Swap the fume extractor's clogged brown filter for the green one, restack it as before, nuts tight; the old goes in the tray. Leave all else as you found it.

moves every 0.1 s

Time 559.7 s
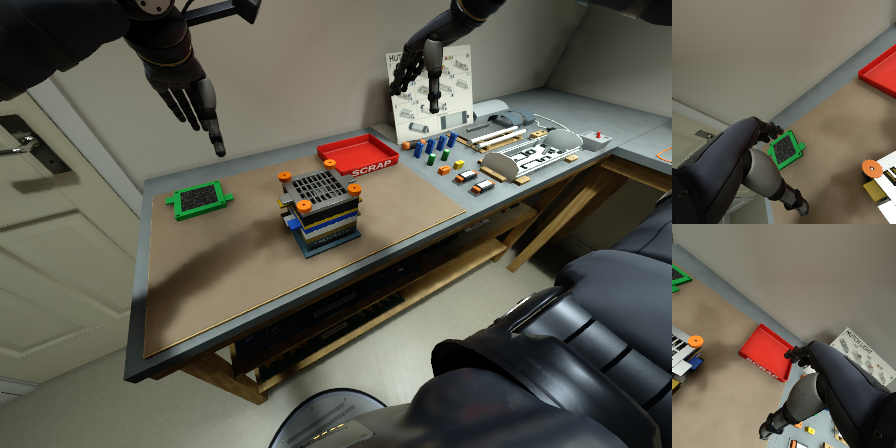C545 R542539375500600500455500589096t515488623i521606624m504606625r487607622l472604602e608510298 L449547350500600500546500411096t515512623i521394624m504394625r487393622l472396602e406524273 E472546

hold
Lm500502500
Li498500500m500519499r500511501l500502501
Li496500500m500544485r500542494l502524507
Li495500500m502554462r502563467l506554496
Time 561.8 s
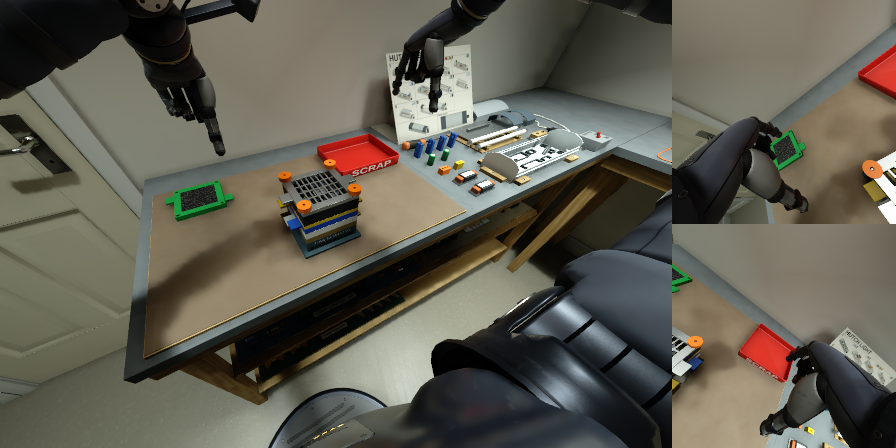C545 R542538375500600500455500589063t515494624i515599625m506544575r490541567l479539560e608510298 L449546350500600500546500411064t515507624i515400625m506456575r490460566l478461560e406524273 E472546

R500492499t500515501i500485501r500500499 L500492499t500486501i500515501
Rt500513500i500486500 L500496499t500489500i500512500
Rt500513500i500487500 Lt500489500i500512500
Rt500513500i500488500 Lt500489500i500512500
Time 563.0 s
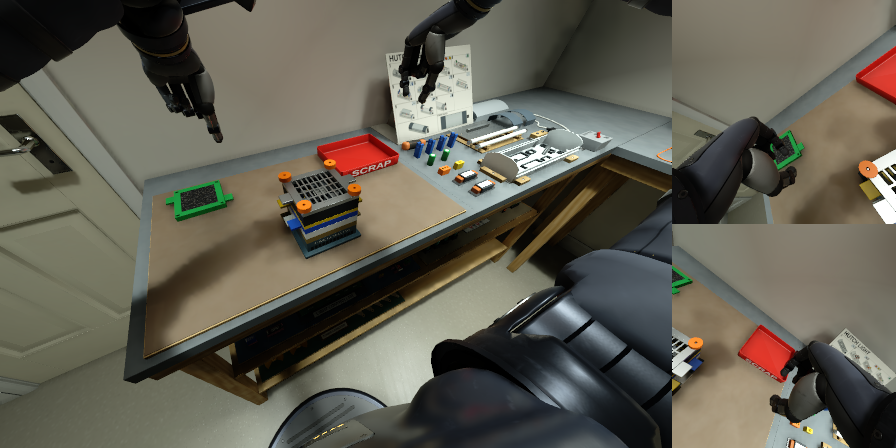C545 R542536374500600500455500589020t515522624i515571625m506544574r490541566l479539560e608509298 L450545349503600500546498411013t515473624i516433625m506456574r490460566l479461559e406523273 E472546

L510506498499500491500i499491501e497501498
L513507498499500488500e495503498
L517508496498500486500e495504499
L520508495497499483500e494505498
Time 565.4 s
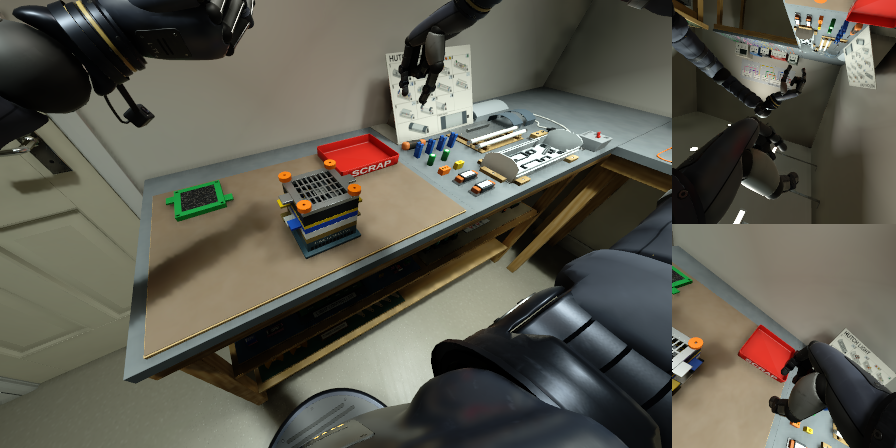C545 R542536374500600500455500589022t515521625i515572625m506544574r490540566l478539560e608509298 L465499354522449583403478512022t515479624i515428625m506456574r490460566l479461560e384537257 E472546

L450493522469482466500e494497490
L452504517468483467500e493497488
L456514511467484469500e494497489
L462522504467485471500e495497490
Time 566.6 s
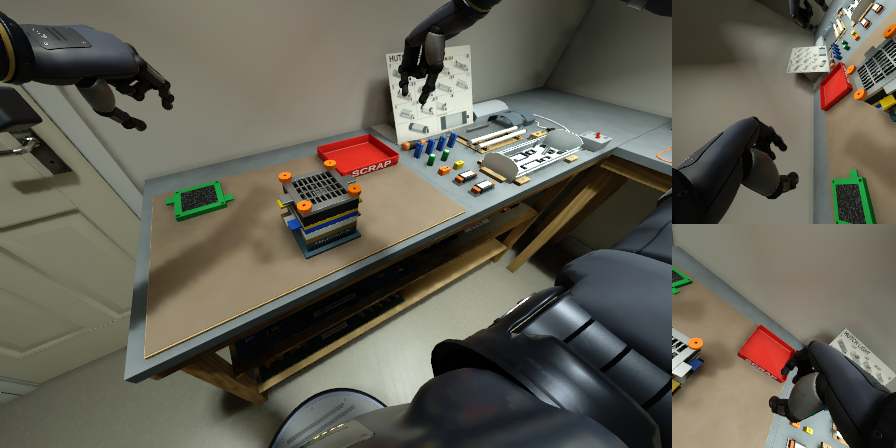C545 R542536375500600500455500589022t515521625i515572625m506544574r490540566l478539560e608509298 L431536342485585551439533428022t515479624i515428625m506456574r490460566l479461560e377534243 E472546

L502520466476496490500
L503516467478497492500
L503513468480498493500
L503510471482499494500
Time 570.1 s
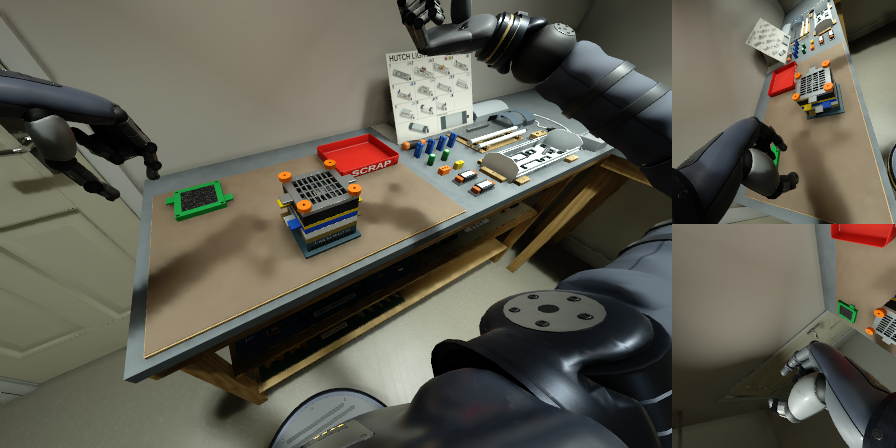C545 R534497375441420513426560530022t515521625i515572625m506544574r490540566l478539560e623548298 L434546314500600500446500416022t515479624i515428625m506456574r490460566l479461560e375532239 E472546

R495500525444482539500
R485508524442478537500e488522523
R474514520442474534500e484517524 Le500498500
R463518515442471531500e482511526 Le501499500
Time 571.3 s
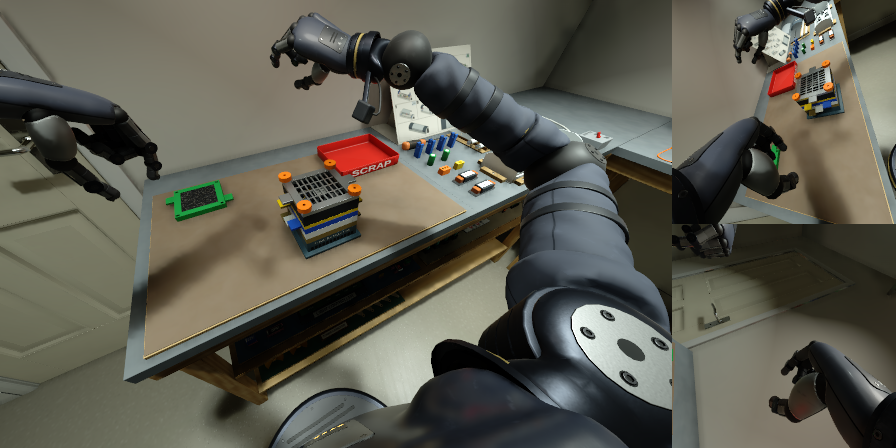C545 R478531376439558555428431493022t515521625i515572625m506544574r490540566l478539560e594552331 L434546314500600500446500416022t515479624i515428625m506456574r490460566l479461560e376532238 E472546

R465528442463490482500e472477514
R475526441467492479500e473474511
R485524443472494478500e474475508
R494521446476495477500e477475505
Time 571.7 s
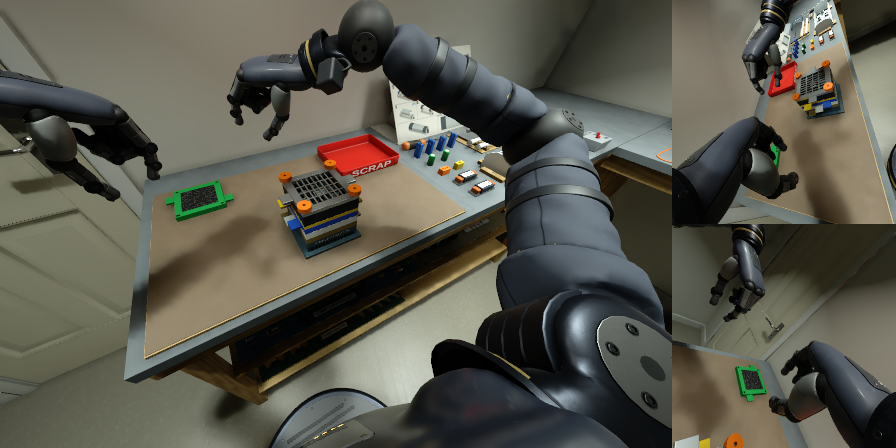C545 R467545349458590510411457513022t515521625i515572625m506544574r490540566l478539560e582542336 L434546314500600500446500416022t515479624i515428625m506456574r490460566l479461560e376532239 E472546

R501517453481497477500e478476503
R506510465487500479500e482478501
R508504479494501483500e485483500
R508497492501501488500e488488500
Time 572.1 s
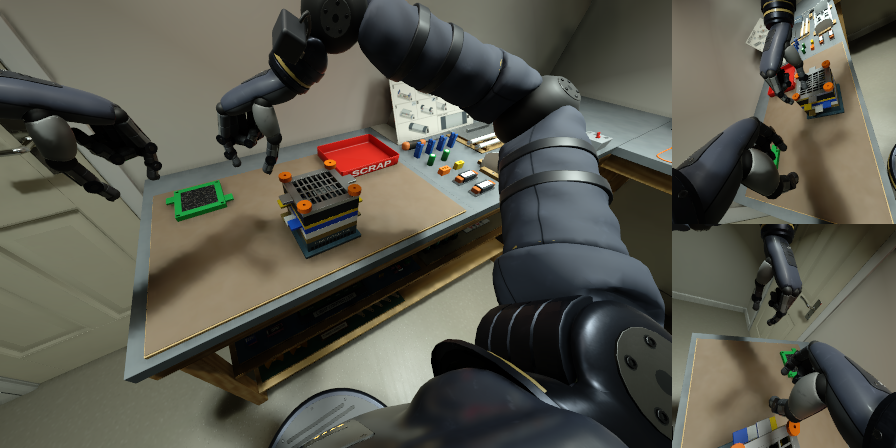C545 R470550332487599489402489518022t515521625i515572625m506544574r490540566l478539560e574533337 L434546314500600500446500416022t515479624i515428625m506456574r490460566l479461560e376532239 E472546

R508494501505502491500e491494501
R507492506506503494500e493496501
R506493507505502495500e496496500
R505493505504501497500e496497500
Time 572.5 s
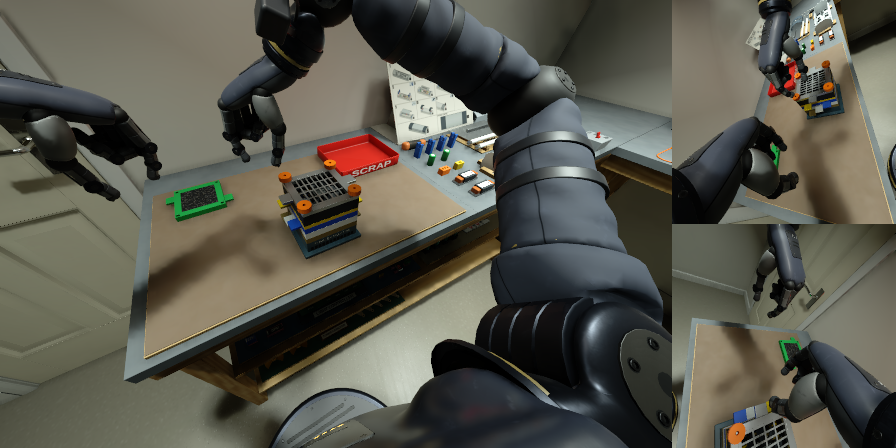C545 R473547334498600497402499521022t515521625i515572625m506544574r490540566l478539560e571530337 L434546314500600500446500416022t515479624i515428625m506456574r490460566l479461560e376532239 E472546

R503495504503501498500e497499500
R501498502502501499500e498499500
R500499501e499499500
R500499500e499499500
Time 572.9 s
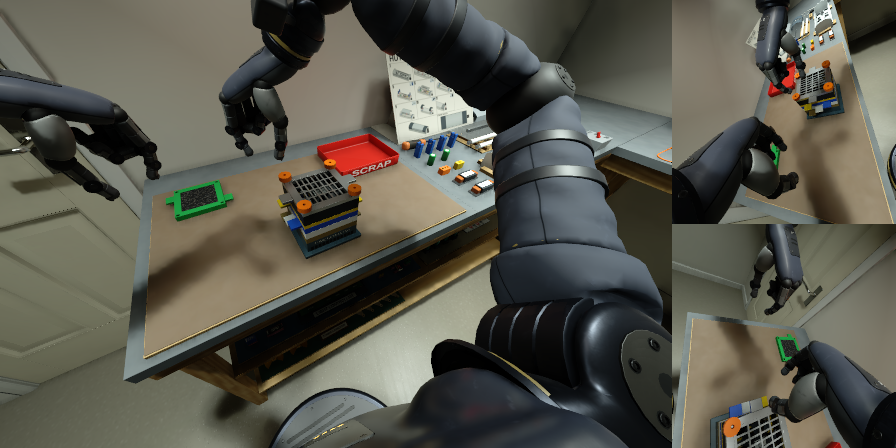C545 R474546335500600500402500522022t515521625i515572625m506544574r490540566l478539560e570530337 L434546314500600500446500416022t515479624i515428625m506456574r490460566l479461560e376532239 E472546

Re500500500
hold
L500499500
R500495500e499495500 L500495500e500495500
R500486500e499487500 L500487500e500487500
R500479499e499480500 L500479500e500480501
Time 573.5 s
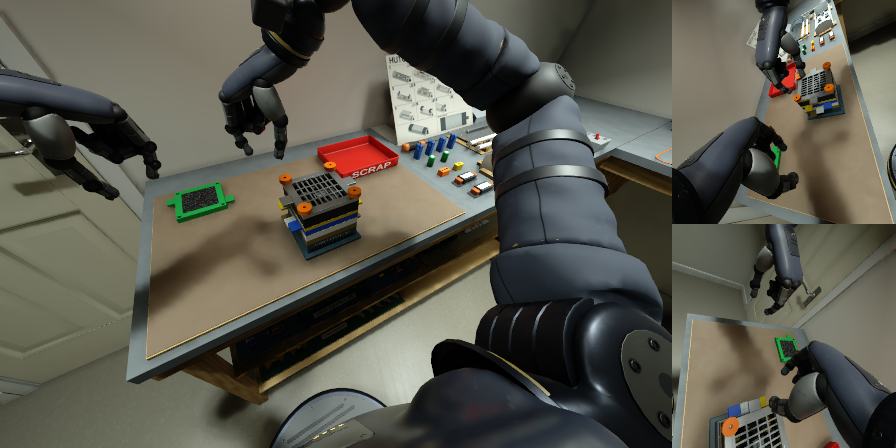C545 R474545335500600500402500522022t515521625i515572625m506544574r490540566l478539560e570530337 L434545314500600500446500416022t515479624i515428625m506456574r490460566l479461560e376532238 E472546

R501476499e499477500 L500475499e501477501
R501476499e499478500 L500476499e501478500
R500480500e499480500 L500480500e500480500
R500487500e501484501 L500487501e499484499
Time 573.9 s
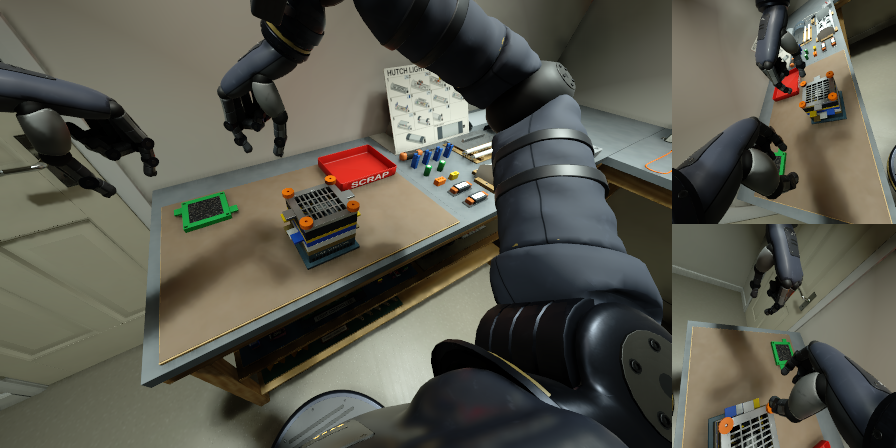C545 R474544335500600500402500522022t515521625i515572625m506544574r490540566l478539560e570529337 L434544314500600500446500416022t515479624i515428625m506456574r490460566l479461560e376531239 E472546

R500496500
hold
hold
hold
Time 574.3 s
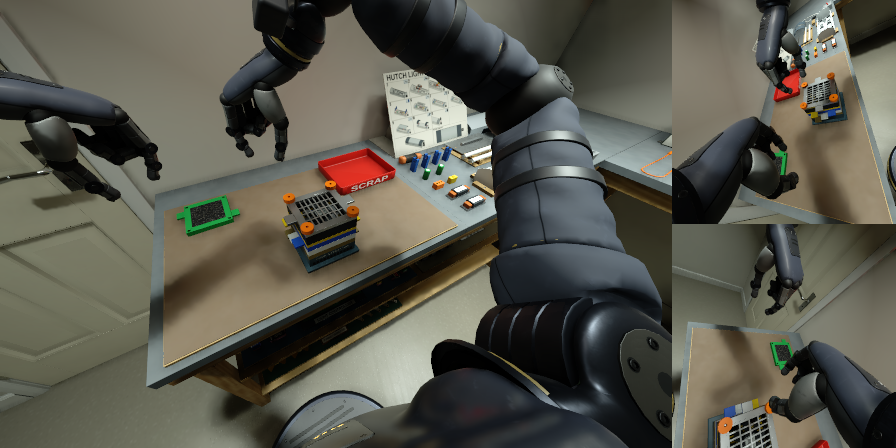C545 R474546335500600500402500522022t515521625i515572625m506544574r490540566l478539560e570530337 L434546315500600500446500416022t515479624i515428625m506456574r490460566l479461560e376532238 E472546

hold
B500500499
B499500494
B498500485
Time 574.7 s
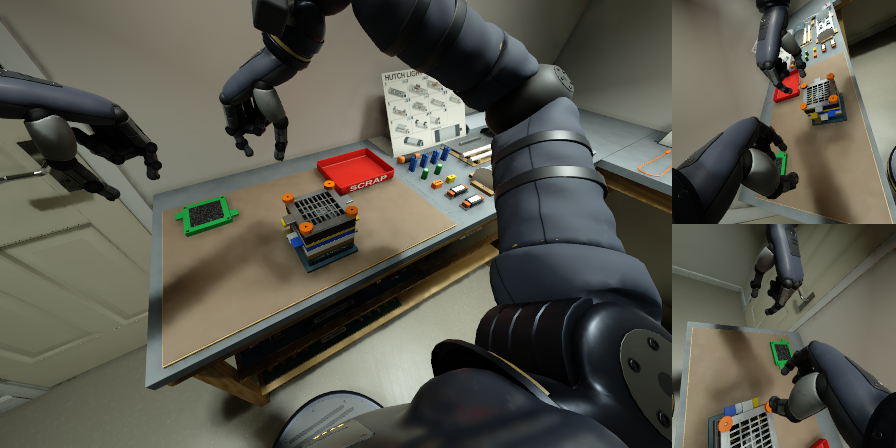C545 R474546335500600500402500522022t515521625i515572625m506544574r490540566l478539560e570530338 L434546315500600500446500416022t515479624i515428625m506456574r490460566l479461560e376532238 E472546

B496500476
L502500500 B495500468
R502499500 B494500460
B493500452
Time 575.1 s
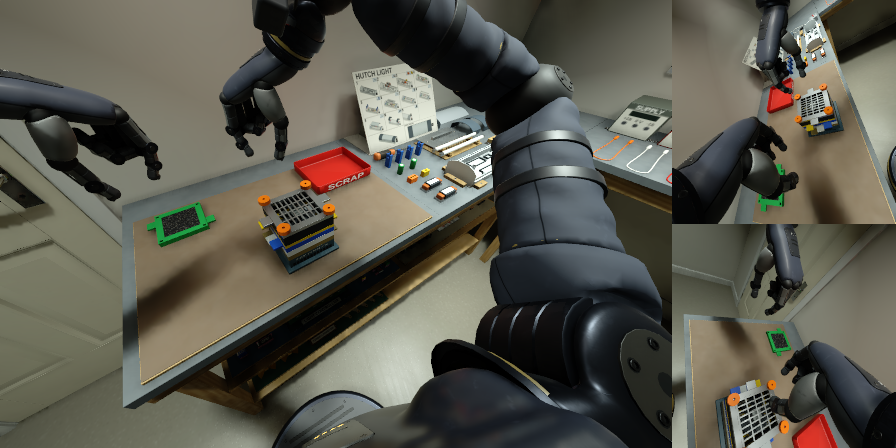C545 R474546335500600500402500522022t515521625i515572625m506544574r490540566l478539560e568530339 L434546315500600500446500416022t515479624i515428625m506456574r490460566l479461560e375532237 E472546

R501500500 L501500500 B492500446
B491501440
B490501434
R501499500 L501499500 B489501430
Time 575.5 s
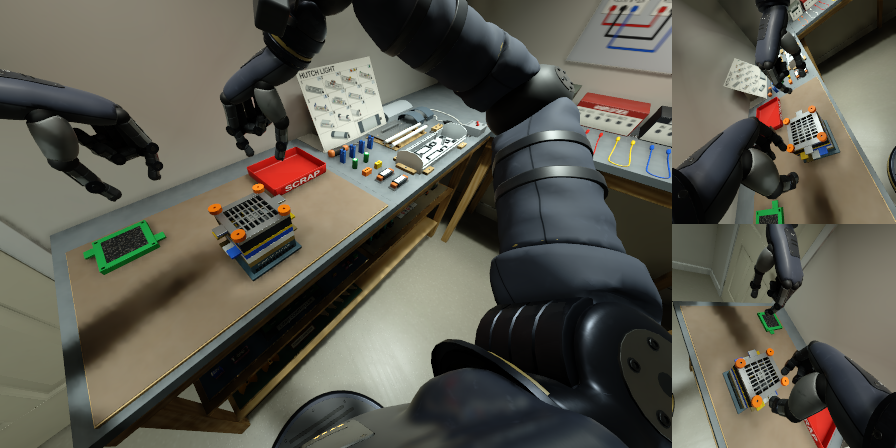C545 R474546335500600500402500522022t515521625i515572625m506544574r490540566l478539560e567530339 L434546315500600500446500416022t515479624i515428625m506456574r490460566l479461560e375532236 E472546

R501499500 L501499500 B489501427
B489501423
B488501421
R501500500 B487501420
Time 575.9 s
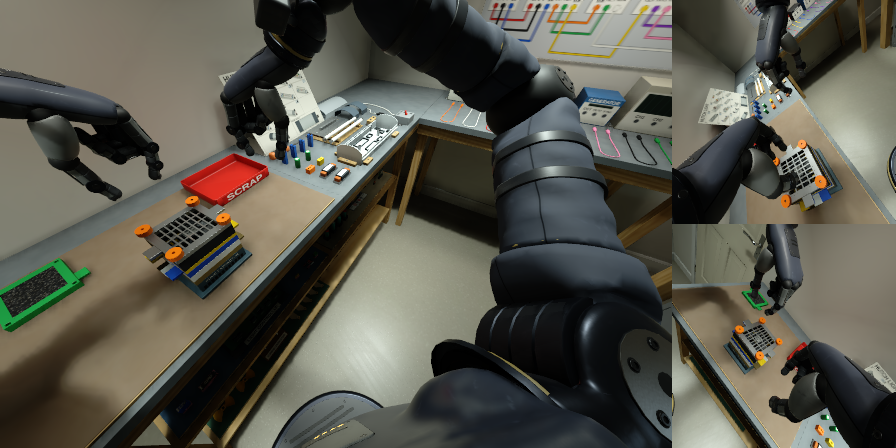C545 R474546335500600500402500522022t515521625i515572625m506544574r490540566l478539560e567530340 L434546315500600500446500416022t515479624i515428625m506456574r490460566l479461560e375532235 E472546

B488501419
B488501419
B488501421
B488501424
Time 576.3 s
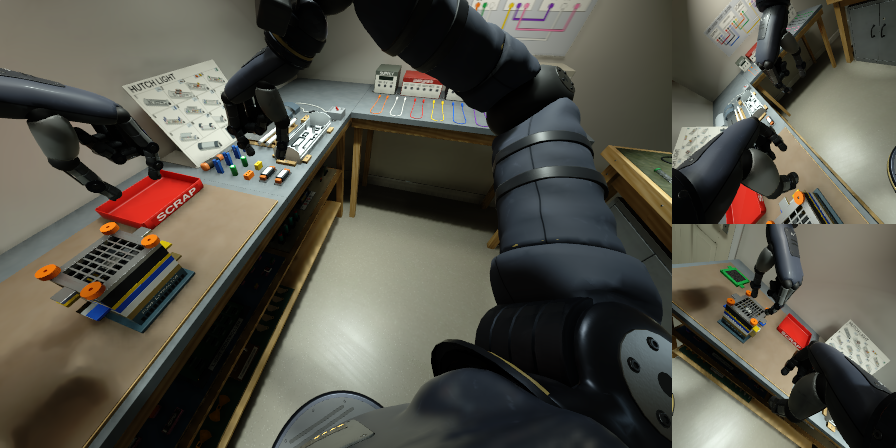C545 R474546335500600500402500522022t515521625i515572625m506544574r490540566l478539560e567530340 L434546315500600500446500416022t515479624i515428625m506456574r490460566l479461560e375532235 E472546

B489501427
B490501431
R499500499 B491501436
B491501442
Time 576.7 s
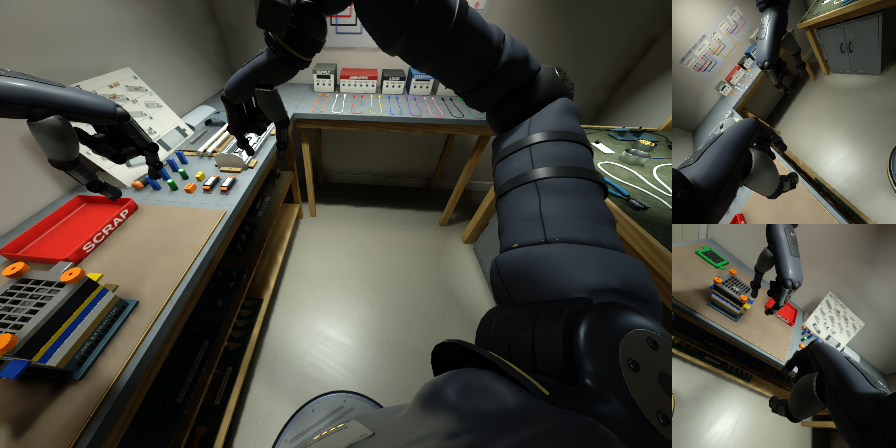C545 R474546335499600500402500522022t515521625i515572625m506544574r490540566l478539560e568530339 L434546315500600500446500416022t515479624i515428625m506456574r490460566l479461560e375532236 E472546

B492501449
B493501456
L499500499 B495501463
R499500500 B496501470
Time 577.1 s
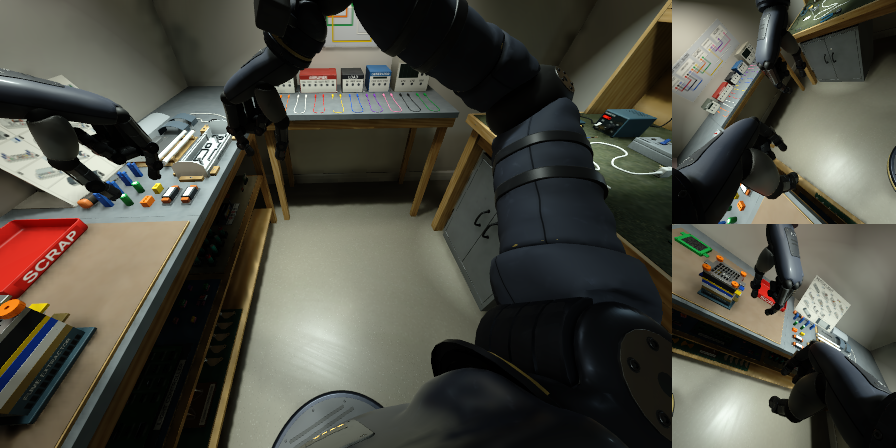C545 R474546335499600500402500522022t515521625i515572625m506544574r490540566l478539560e569530338 L434546315500600500446500416022t515479624i515428625m506456574r490460566l479461560e375532238 E472546

B497501478
L499500499 B498500487
R498500499 B500500496
R498500499 B508500500
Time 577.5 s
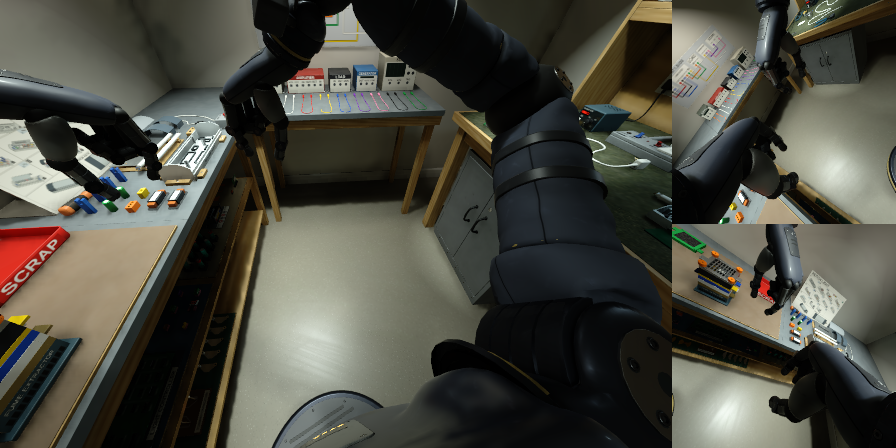C545 R474546335499600500402499522022t515521625i515572625m506544574r490540566l478539560e570530337 L434546314500600500446500416022t515479624i515428625m506456574r490460566l479461560e375532239 E472546

B520500500
B532500498
B543500497
B552500497
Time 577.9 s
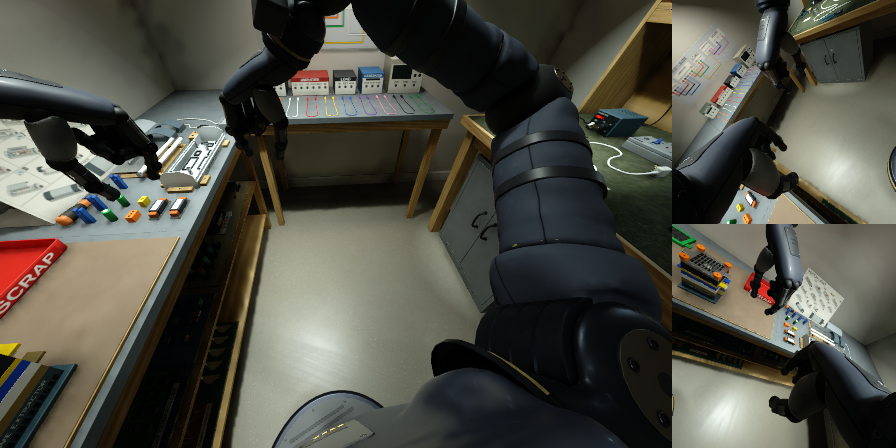C545 R474546335500600500402500522022t515521625i515572625m506544574r490540566l478539560e571530335 L434546314500600500446500416022t515479624i515428625m506456574r490460566l479461560e377532236 E472546

B559500498
B562500498
B562500499
B559500499
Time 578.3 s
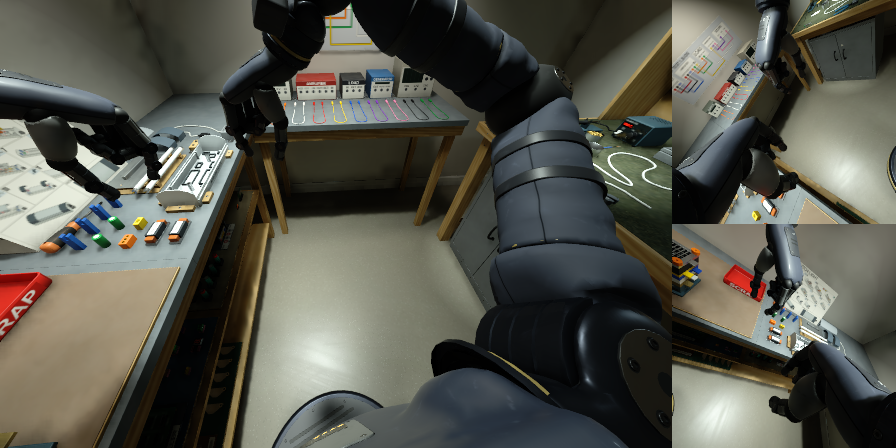C545 R474546335500600500402500522022t515521625i515572625m506544574r490540566l478539560e572530334 L434546314500600500446500416022t515479624i515428625m506456574r490460566l479461560e377532235 E472546

B553500500
B545500500
B535500500
B524500499
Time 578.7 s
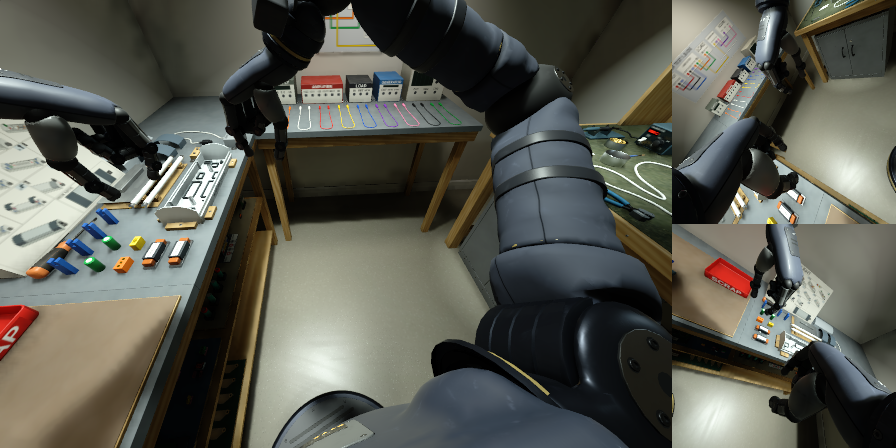C546 R474546335500600499402500522022t515521625i515572625m506544574r490540566l478539560e571530336 L434546314500600500446500416022t515479624i515428625m506456574r490460566l479461560e377532237 E472546

B511500500
R502498497 B502500504
B499500512
B499500521
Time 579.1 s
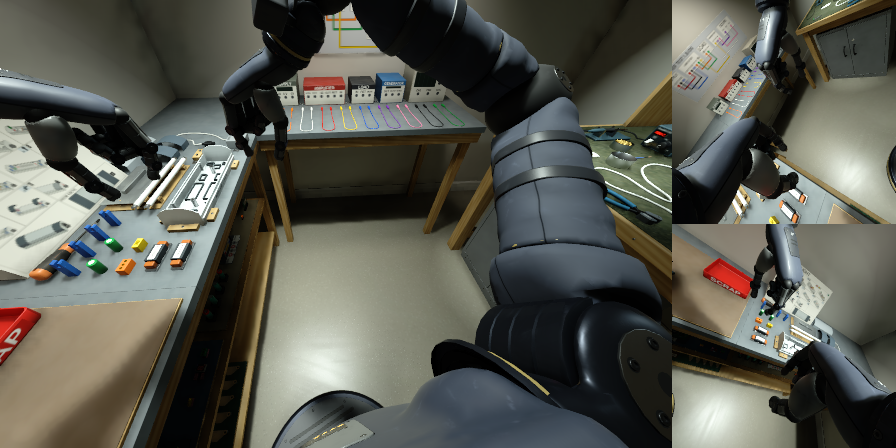C545 R474546335499600500402499522022t515521625i515572625m506544574r490540566l478539560e570530337 L434546314500600500446500416022t515479624i515428625m506456574r490460566l479461560e375532240 E472546

L497500500 B500500530
R497501501 B500500538
B500500544
L500500498 B500500550
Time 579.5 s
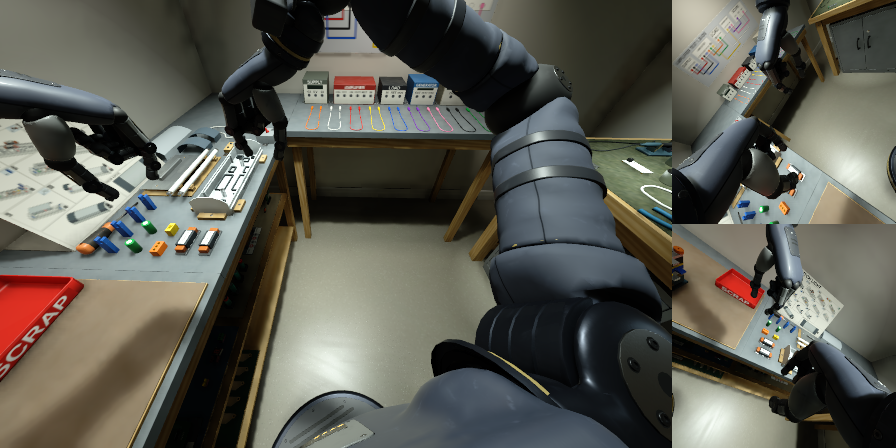C545 R474546335500600500402500522022t515521625i515572625m506544574r490540566l478539560e572530336 L434546314500600500446500416022t515479624i515428625m506456574r490460566l479461560e376532241 E472546

B500500557
B500500563
L499500500 B500500567
R499500500 B500500571
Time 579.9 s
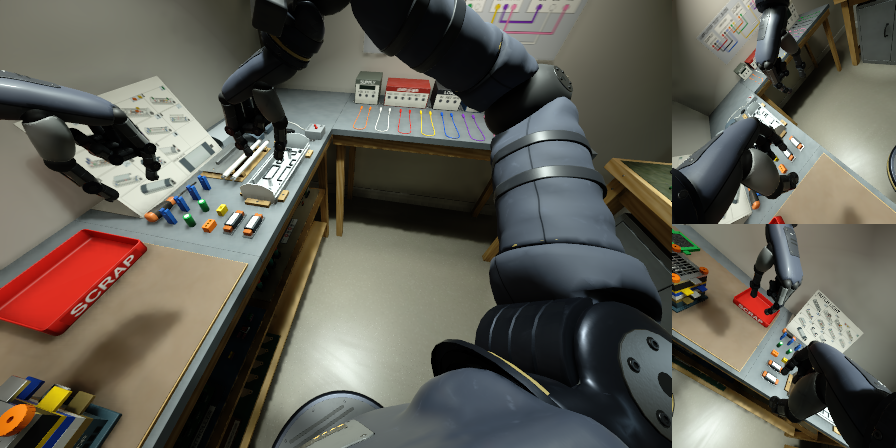C545 R474546335500600500402500522022t515521625i515572625m506544574r490540566l478539560e573530336 L434546314500600500446500416022t515479624i515428625m506456574r490460566l479461560e376532242 E472546

B500500575
B500500579
B500500581
R499500499 B500500581
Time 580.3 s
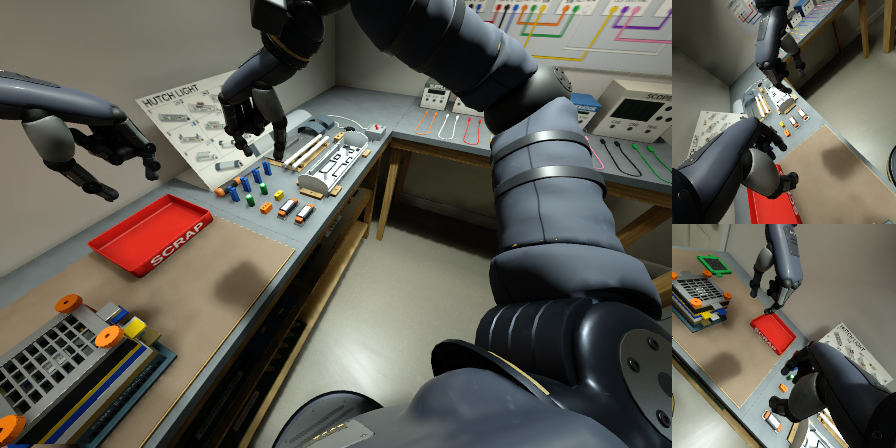C545 R474546335500600500402500522022t515521625i515572625m506544574r490540566l478539560e574530335 L434546314500600500446500416022t515479624i515428625m506456574r490460566l479461560e376532242 E472546

B499500581
B499500581
R501499499 B500500580
B500500577
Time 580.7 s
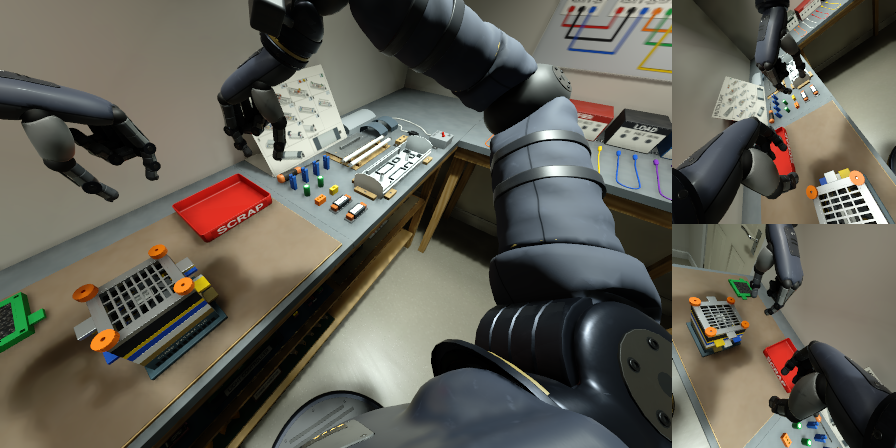C545 R473546335500600500402500522022t515521625i515572625m506544574r490540566l478539560e573530336 L434546314500600500446500416022t515479624i515428625m506456574r490460566l479461560e376532242 E472546

B500500573
B500500569
B500500564
B500500558
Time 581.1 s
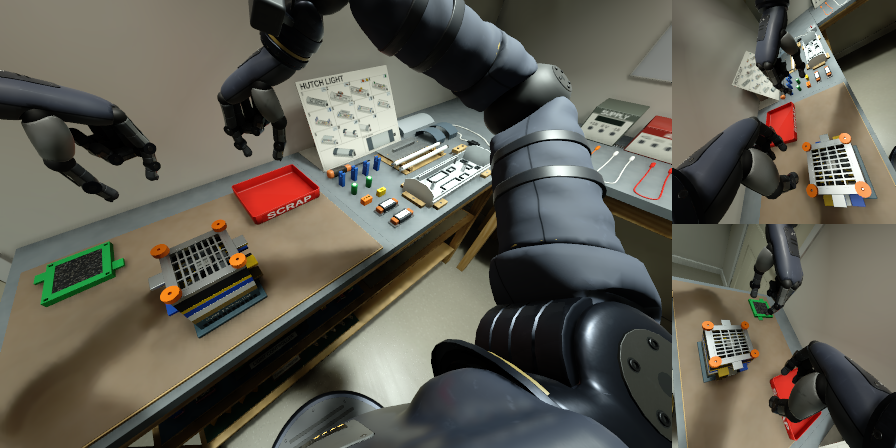C545 R473546335500600500402500522022t515521625i515572625m506544574r490540566l478539560e573530336 L434546314500600500446500416022t515479624i515428625m506456574r490460566l479461560e376532241 E472546

R501500500 B500500552
B500500545
B500500538
B499500530
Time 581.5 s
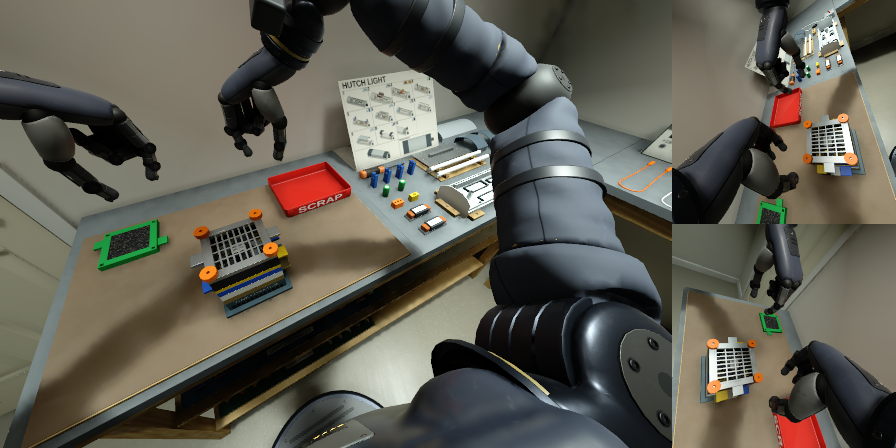C545 R474546335500600500402500522022t515521625i515572625m506544574r490540566l478539560e571530337 L434546314500600500446500416022t515479624i515428625m506456574r490460566l479461560e376532240 E472546

R502500500 L501500501 B499500522
B500500513
L502500501 B500500505
hold
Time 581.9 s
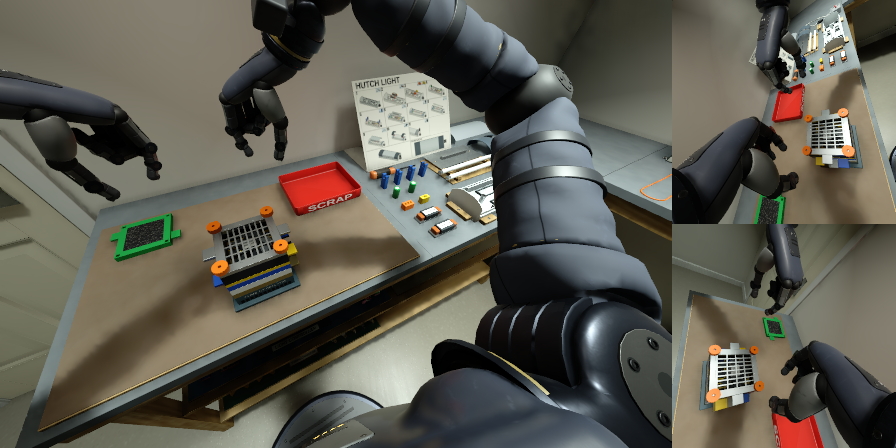C545 R474546335500600500402500522022t515521625i515572625m506544574r490540566l478539560e570530337 L434546315500600500446500416022t515479624i515428625m506456574r490460566l479461560e376532239 E472546

R501500501
hold
hold
hold
E502500
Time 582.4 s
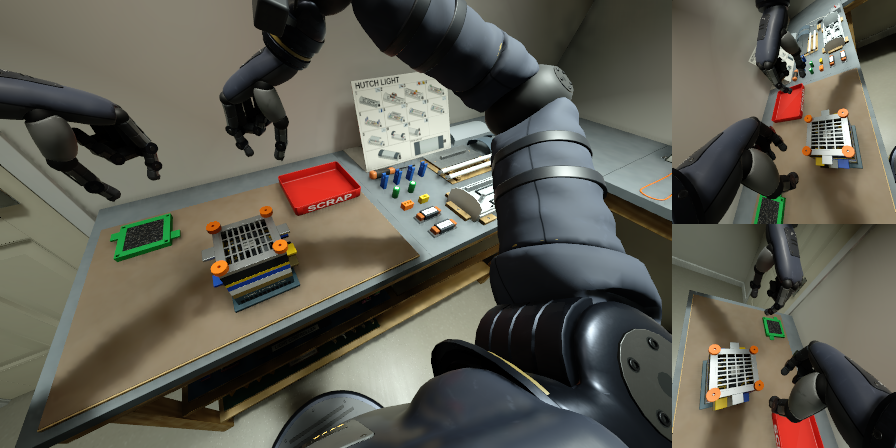C545 R474546335500600500402500522022t515521625i515572625m506544574r490540566l478539560e570530338 L434546315500600500446500416022t515479624i515428625m506456574r490460566l479461560e376532239 E472546

E519501
E548504
E577506
E593507
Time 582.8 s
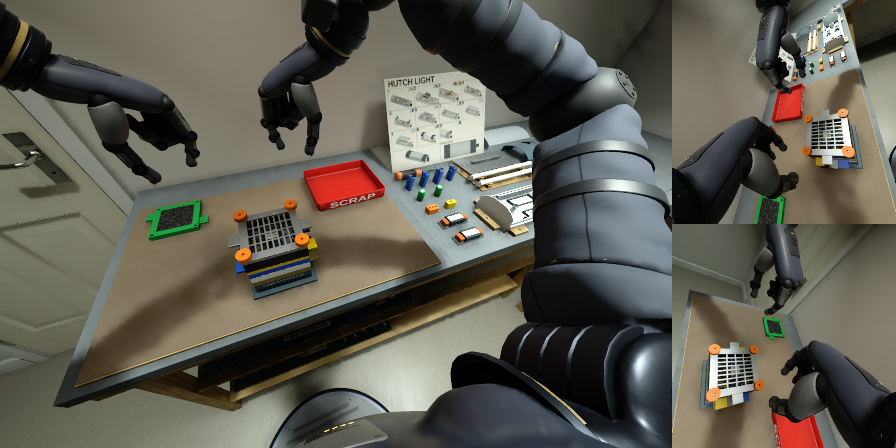C546 R491546338500600500407500538022t515521625i515572625m506544574r490540566l478539560e587530325 L448546325500600500433500426022t515479624i515428625m506456574r490460566l479461560e378532259 E482547

E587506
E560504
hold
hold
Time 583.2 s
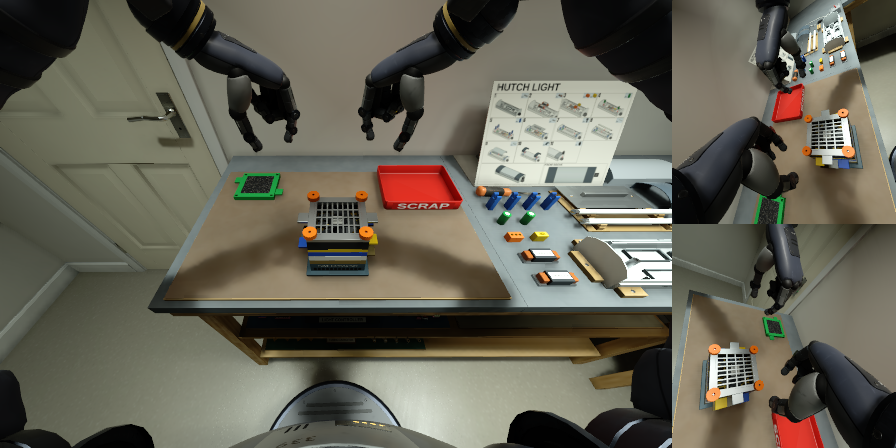C547 R524545337500600500423500564022t515521625i515572625m506544574r490540566l478539560e611530296 L479545337500600500414500449022t515479624i515428625m506456574r490460566l479461560e392532295 E499548

hold
hold
hold
hold
R499508502 L504508502
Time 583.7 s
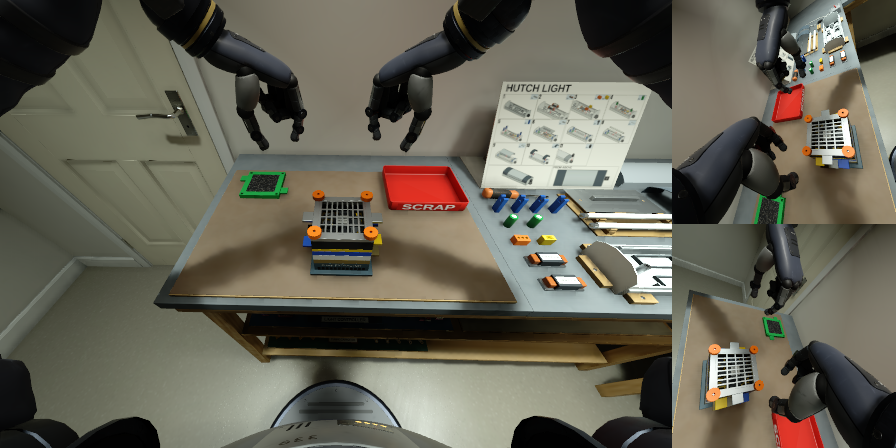C547 R525545337500600500424500565022t515521625i515572625m506544574r490540566l478539560e612530294 L480545337500600500413500451022t515479624i515428625m506456574r490460566l479461560e393532296 E500548

R497517504 L508517504
R496524506 L511524507
R495529508 L513529509
R493535509 L515535510
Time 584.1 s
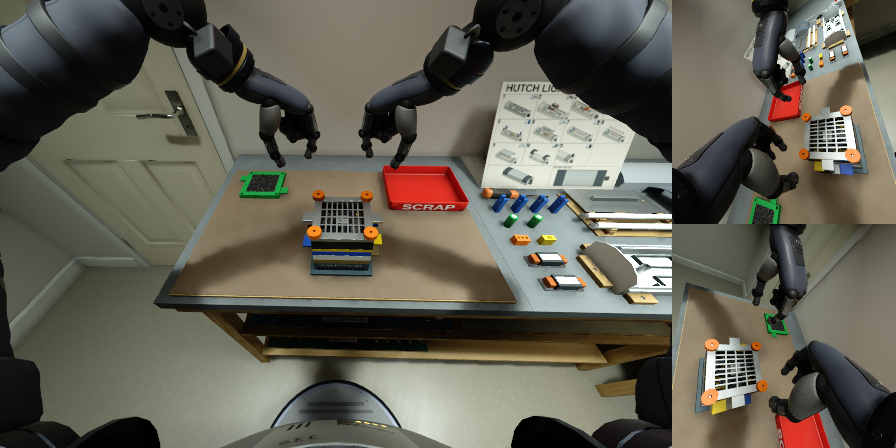C547 R523557340500600500424500565022t515521625i515572625m506544574r490540566l478539560e612534296 L485557340500600500413500450022t515479624i515428625m506456574r490460566l479461560e395536299 E500548

R493538508 L517538510
R494535508e500513504 L516535509e507511508
R495530507e499509503 L513530508
R495523505 L510524506
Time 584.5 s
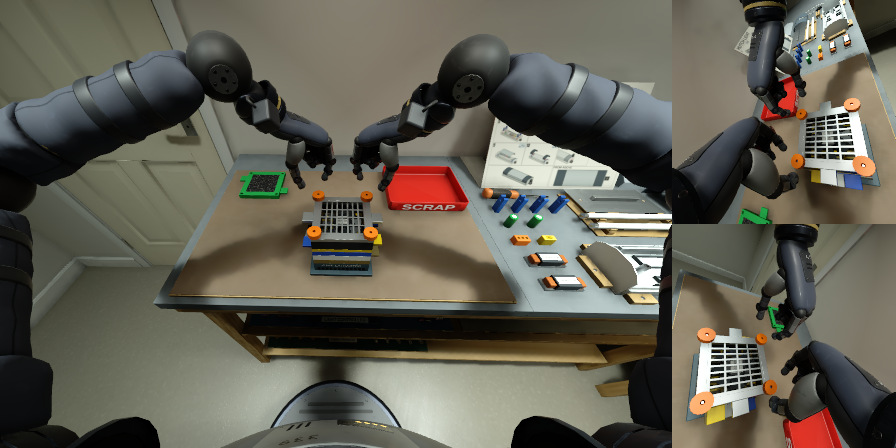C547 R520572343500600500424500565022t515521625i515572625m506544574r490540566l478539560e611540298 L492572344500600500413500451022t515479624i515428625m506456574r490460566l479461560e398541303 E500548

R496517504 L508518504
R498509503 L504509502
R500503501
hold
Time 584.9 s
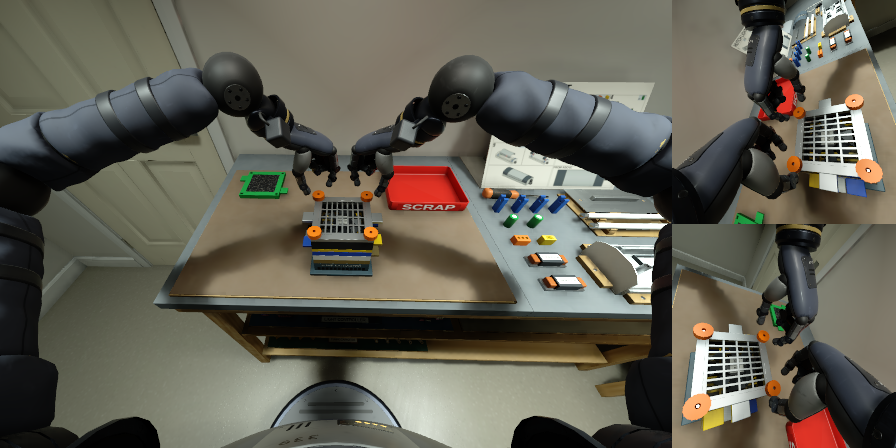C547 R520576344500600500424500565022t515521625i515572625m506544574r490540566l478539560e611543299 L493576345500600500413500451022t515479624i515428625m506456574r490460566l479461560e399543304 E500548

hold
hold
hold
R500505499 L500505500
R500511499 L500511500
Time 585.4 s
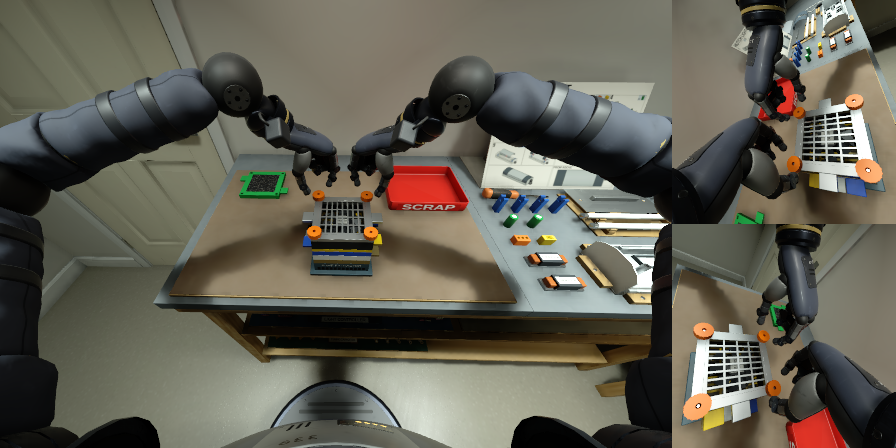C547 R520576344500600500424500565022t515521625i515572625m506544574r490540566l478539560e611543299 L493576345500600500413500451022t515479624i515428625m506456574r490460566l479461560e399544304 E500548

R500513500 L500513500
R500511500 L500511500
R500507499 L500506500
hold
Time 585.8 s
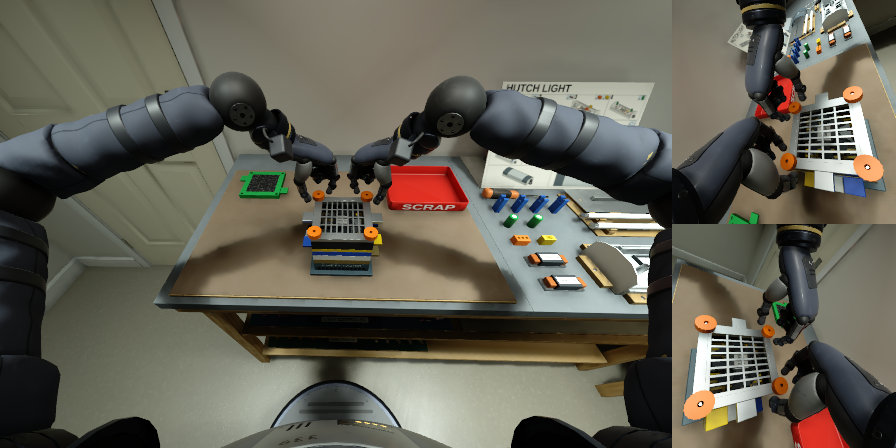C547 R520581344500600500424500565022t515521625i515572625m506544574r490540566l478539560e612545298 L493581345500600500413500450022t515479624i515428625m506456574r490460566l479461560e399546304 E500548

R500500500 L500500499
Rt500506500i500496500 Lt500495500i499503500
Rt500512500i501488500 L500500500t500489500i500511500
Rt500506499i500495499m500500499r500500499l500500499 Lt500494500
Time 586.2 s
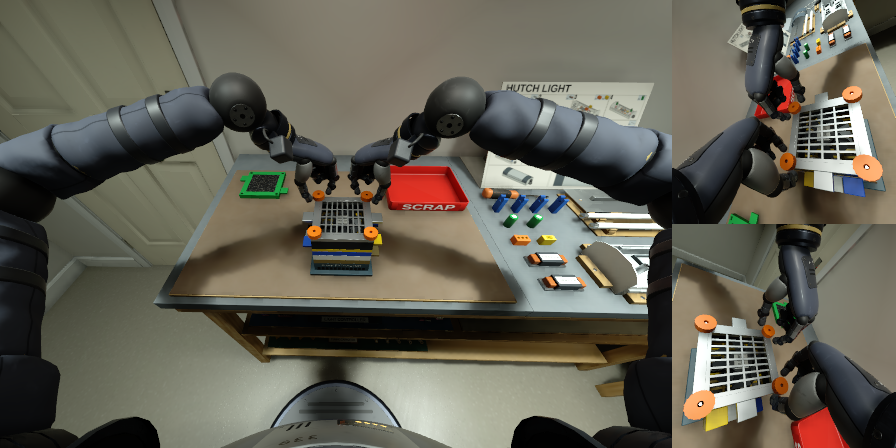C547 R520581344500600500424500565014t515527625i515568626m506544574r490540566l478539560e612545299 L493581345500600500413500450015t515474624i515431625m506456574r490460566l479461560e399546304 E500548

Rt500501500i500498500m500499500l501500500 Lt500495500i500505500
R500499500t500503499i500497499 Lt500498500
Rt501509498i501491498m500500499r500500499l500500499 Lt501493498i501506498m500500499r500500499l500500499
Rt501515496i502486496m500500497r500500497l500500497 Lt502488496i502512496m500500497r500500497l500500497
Rt501516496i502486496m500500497l501500497 Lt501485496i502514496l501500497
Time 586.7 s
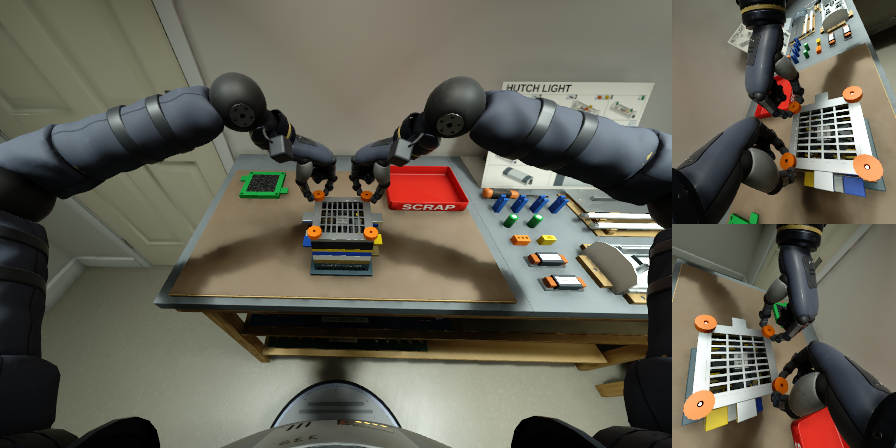C547 R520581344500600500424500565010t515529624i516564625m506543572r490540564l479539557e612545299 L493581345500600500413500451010t515471624i515437625m506456572r490460564l479461558e399546304 E500548

Rm500500497r500500497l501501497 Lm500500497r500500497
Rm500500497r500500497 Lm500500497r500500497l501499497
Rm500500497l500500498 Lt502486496m500500497r500500497
Rm500500497r500500497l500500498 Lm500500497r500500497l500500498
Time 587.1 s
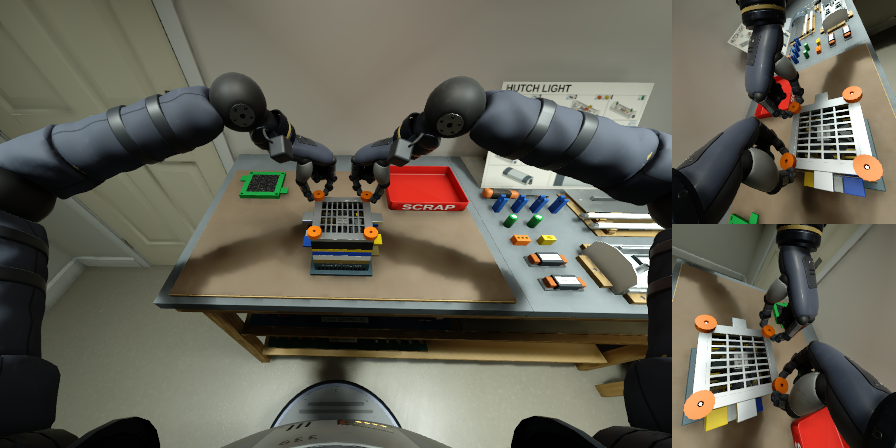C547 R520581344500600500424500565009t515529625i516564625m506543568r491540561l479539555e612545299 L493581345500600500413500451009t514471624i515437625m506456569r490460561l479460555e399546304 E500548

Lm500500497r500500497l500500498
R500500500500497500500m500500497r500501497l500501498 L500499500500497500500
R500500500500481500500 L500499500500481500500m500500497r500499498l500499498
R500500500500464500500m500500497l500501498 L500500500500463500500
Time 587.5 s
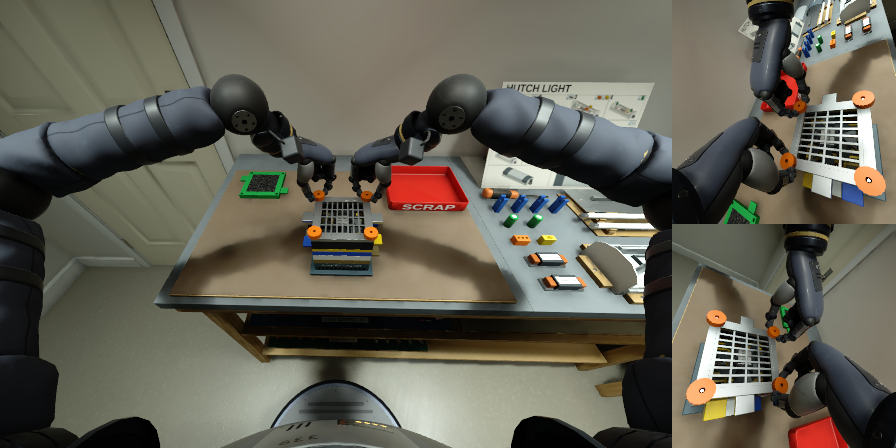C547 R520581344500600500413500548009t516529625i516564625m506543565r491541557l479540552e612547299 L493581345500600500425500434009t514471624i515437625m506456565r491459558l479459552e399545304 E500548

R500500500500455500500m500501498r499501499 L500500499500454500500
R500500500500451500500t500513496l500501499 L500500500500451500500m500499498r499499499l500499499
R499500500500449500500t499507498i500493498m500501499r499501499 L500500500500450500500
R499500500500448500500m500501500r500501499 L500499500500448501500
